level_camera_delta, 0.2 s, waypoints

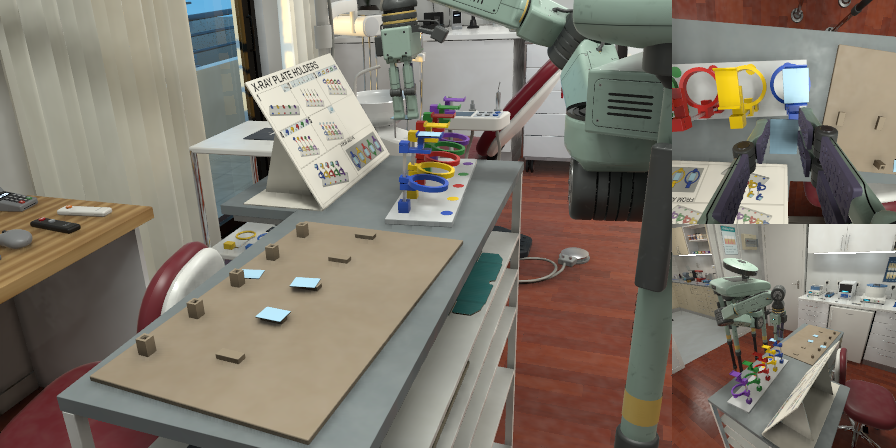R 119 254 1219, 7 100 -6, -34 -3 -94, 30. Base. Camera 468, -3 37 93, 100 7 0

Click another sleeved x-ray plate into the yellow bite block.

R566493541500491500499 B500500500
